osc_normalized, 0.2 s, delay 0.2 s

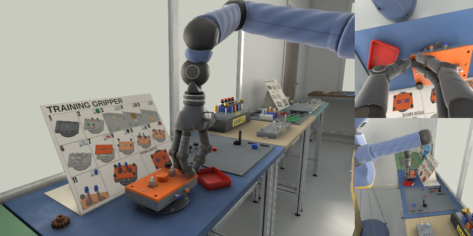R 540 104 78, 1 4 -100, 24 97 4, 10, tips 0 -17 176, 15 13 178, -15 17 178. Base. Camera 185 646 342, 59 -79 -19, -80 -60 -1

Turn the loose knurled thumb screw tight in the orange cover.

[0.000, 0.000, 0.000, 0.000, 0.000, 0.000, 0.71, 0.000, -0.024, 0.002, 0.000, 0.035, 0.001, 0.000, 0.028, 0.001, 0.000, 0.000, 0.000]
